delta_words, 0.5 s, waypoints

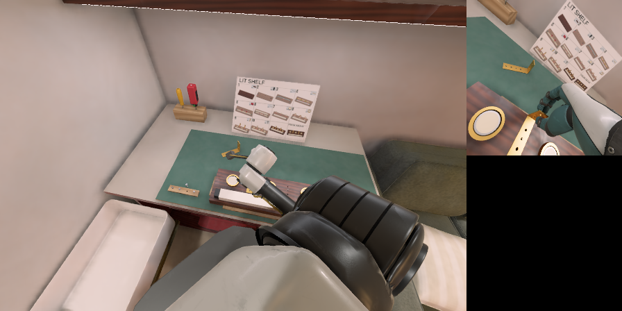R 90 608 404, 0 100 -3, 17 3 99, 12, tips 16 33 124, 25 59 126, 9 60 125, -10 42 58, -22 41 53. Base. Head -38 52. Camera 711, 0 79 61, 100 0 0

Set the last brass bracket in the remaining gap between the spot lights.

R up 18 away 2 cw 1 open 3t498499500i499502500m498502500r500499506l500499505 B500500500 E500500
